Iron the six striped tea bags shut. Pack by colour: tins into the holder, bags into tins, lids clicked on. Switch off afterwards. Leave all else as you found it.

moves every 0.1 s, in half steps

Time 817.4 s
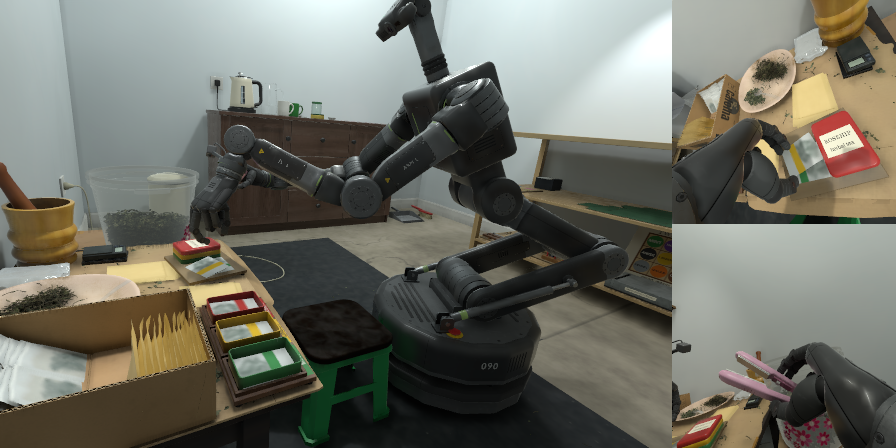C517 R419562545474530408421439502036t513520624i524572625m506571625r490541561l479540555e524555604 L434580452512598515560480577039t515480624i524426625m507426625r490460566l479461559e519549458

L492580507497506501500t500501500
L495562504498504504500
L496544503
L500532500
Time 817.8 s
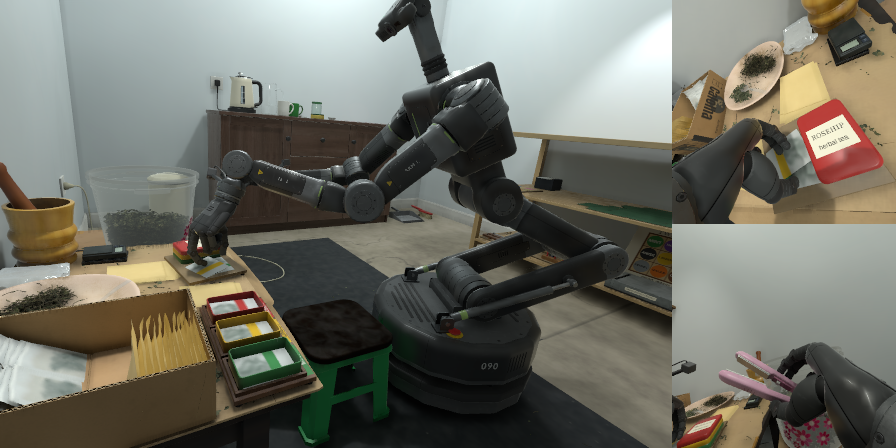C517 R419562545474530408421439502036t513520624i524572625m506571625r490541561l479540555e524555604 L433591452511598514563482576040t515481624i524425625m507425625r490460566l479461559e522551459

L500518500
L501508498t500499500
L497504494500504500500t500500501
L489504487499508502500m499500500
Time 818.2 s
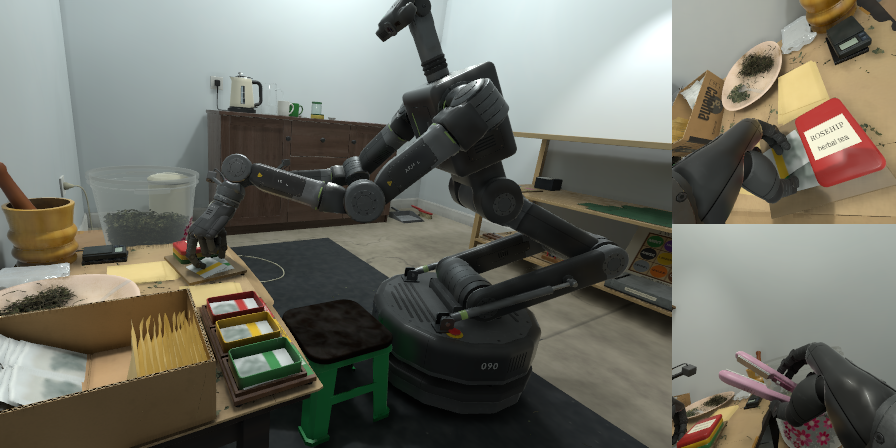C517 R419562545474530408421439502036t513520624i524572625m506571625r490541561l479540555e524555604 L432593451511599513564483575040t515481625i524426625m507426625r490460566l479461559e522551459

L486504483497508501500
L486502483497508501500
L485502485498510504500
L484504484498510504500i500498501m500499501
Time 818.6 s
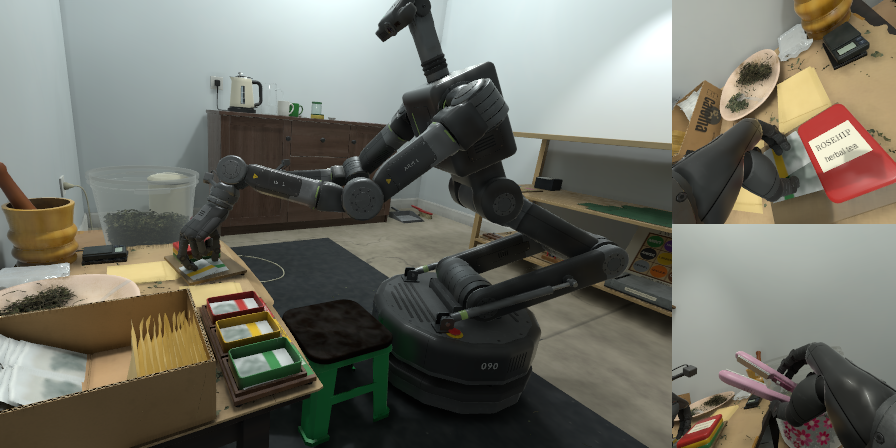C517 R419562545474530408421439502036t513520624i524572625m506571625r490541561l479540555e524555604 L429593448510599511569485571039t515481625i524427625m506426625r490460566l479461559e520550456

L486502483498508504500
L486504483499508502500
L485504485499508502500t500500499
L485504485495508504500i501496500m501499500
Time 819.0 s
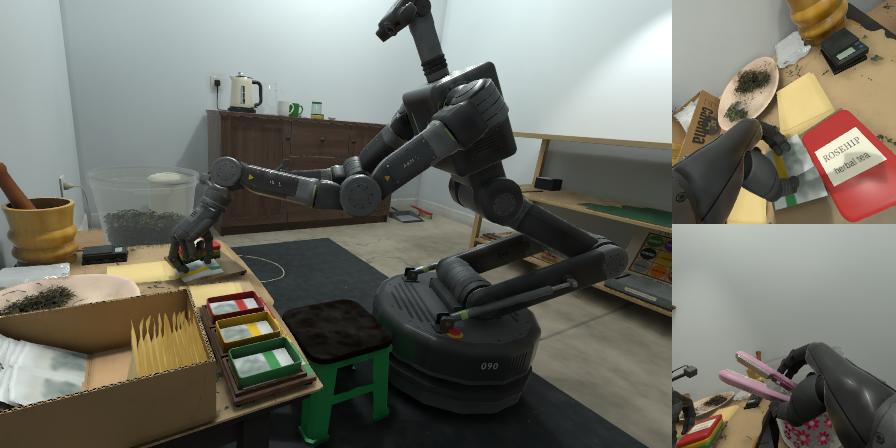C517 R419562545474530408421439502036t513520624i524572625m506571625r490541561l479540555e524555604 L425593445509599508574488566039t515481625i523428625m506426625r490460566l479461559e518548454

L486502492489506512500m501498500
L488500500482502520500t500501500i501495500m501497500e516518495
L488502505i500496500m500498500
L487506502t500499500i500499500m500501500
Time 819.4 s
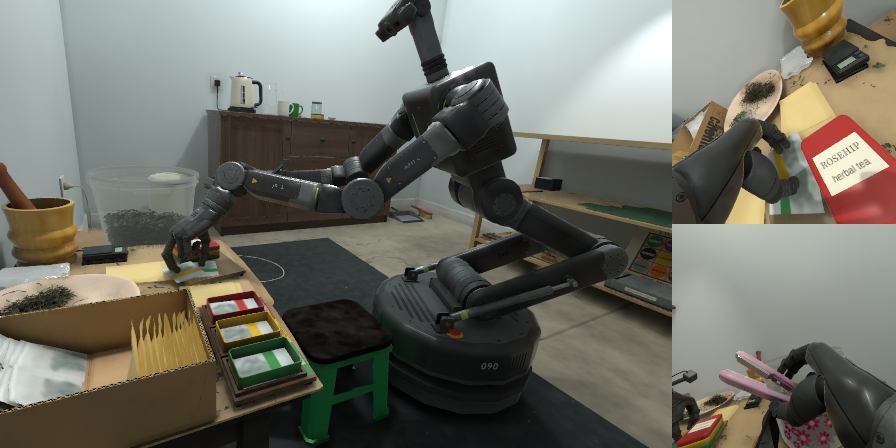C517 R419562545474530408421439502036t513520624i524572625m506571625r490541561l479540555e524555604 L422594444500600499575500566043t515481624i524422625m507424625r490460566l479461559e520550454

L489506499504500497500t500499500i499503500
L495506497506500494500t500497500i500503500m500503500
L497506496505500496500t501500500m500501500
L497504496t501495500i500501500m499503500r500500499l500500499
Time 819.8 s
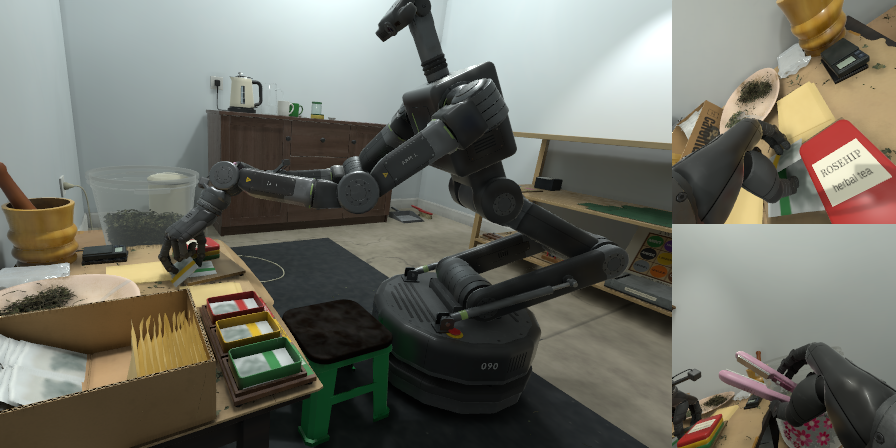C517 R419562545474530408421439502036t513520624i524572625m506571625r490541561l479540555e524555604 L420594444503600502575496566040t514481624i524425625m507426625r490460566l479461559e517546454

L497504494t501498500i500502500r500499500l499500500
L497504494501500498500t500495500i500505500m500505500l500500501
L498504495t500496500i500505500m500505500r500500501l500500501
L497504496i500505500m500505500
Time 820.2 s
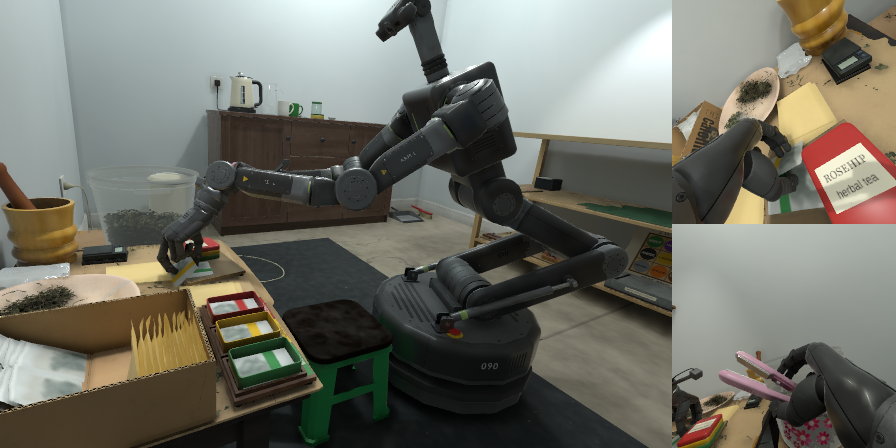C517 R419562545474530408421439502036t513520624i524572625m506571625r490541561l479540555e524555604 L419594443504600503575495566033t515478624i524429625m506431625r490459566l479461560e516544454

L497504496t500496500i500505500m500504500
L497504496t500495500i500505500m500505500
L498504495i500505500
L498504495t501495500i500505500m500505500
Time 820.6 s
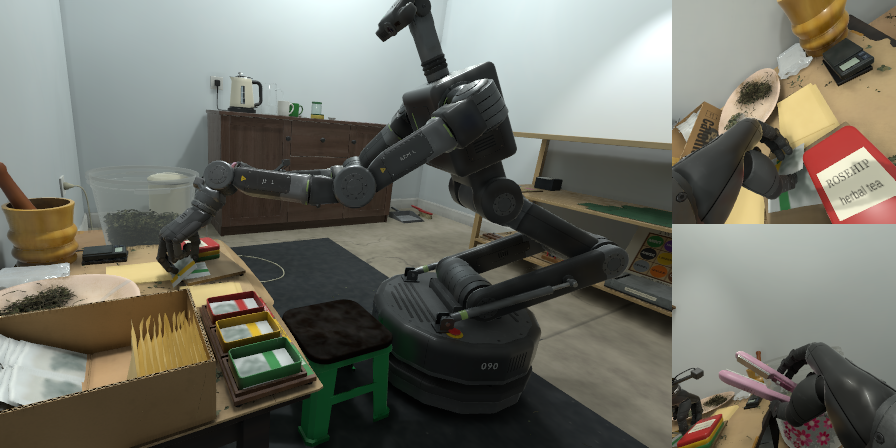C517 R419562545474530408421439502036t513520624i524572625m506571625r490541561l479540555e524555604 L418594442504600503575495566023t515474625i524436626m506436626r490460566l479461560e515543453

L498504495t501495500i500505500
L497502496499500502500t500494500i500506500m500505500
L497502496497500505500t500494500
L497502496493500508500t500494500i500505500m500505500
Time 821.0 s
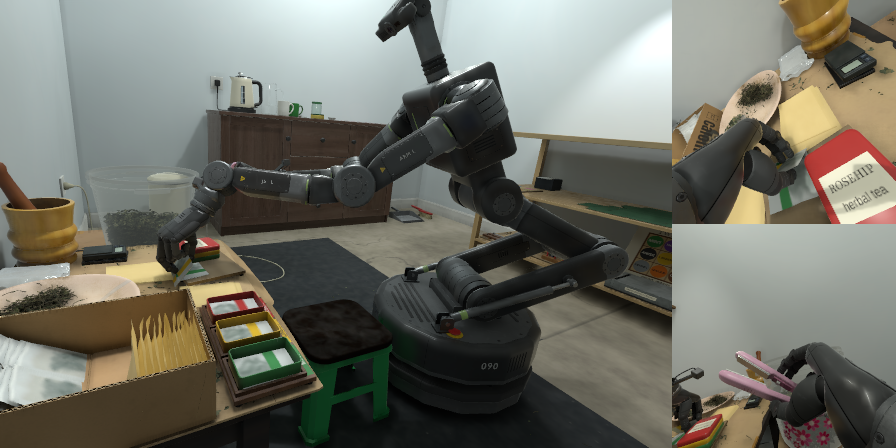C517 R419562545474530408421439502036t513520624i524572625m506571625r490541561l479540555e524555604 L417594441502600502575497566013t515470625i524442626m506441626r490460566l479461560e515543453

L500500496490500510500t500494500
L502500496490500510500t500493499
L501502498493500508500t501494498i499503499m500503498r500500499l500500499
Lt501492498i499505499m500505498r500500497l500500497
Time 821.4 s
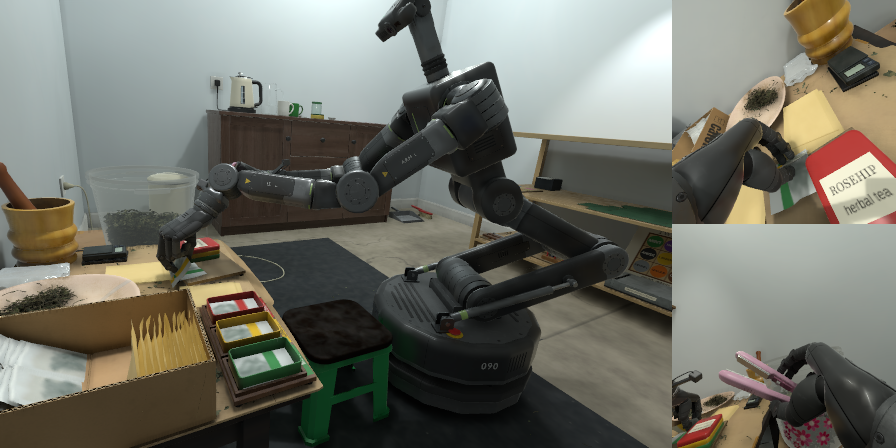C517 R419562545474530408421439502036t513520624i524572625m506571625r490541561l479540555e524555604 L417594441496600496575505566007t515465625i524444626m506444626r490460566l479461560e517546453

Lt501493498l501500497
L503502499i499504499r500500497
Lr500500497l501499498
Li499504499r500500497l500500498
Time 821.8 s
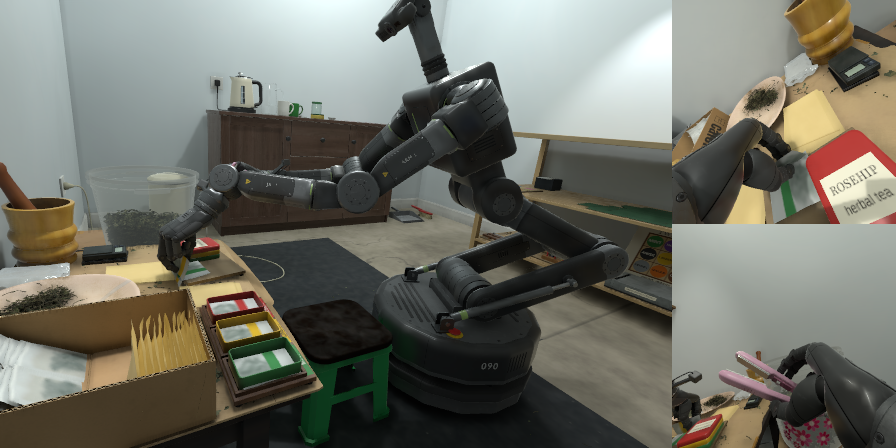C517 R419562545474530408421439502036t513520624i524572625m506571625r490541561l479540555e524555604 L417594440496600496575506566002t515463624i524446626m506446625r490460562l479460556e517546453

Ll500500498
Lr500499498l500499498
hold
Lt500495499m500503499
Lr499499499
hold
Li499505498
Lt500494498
L502492501502502501500
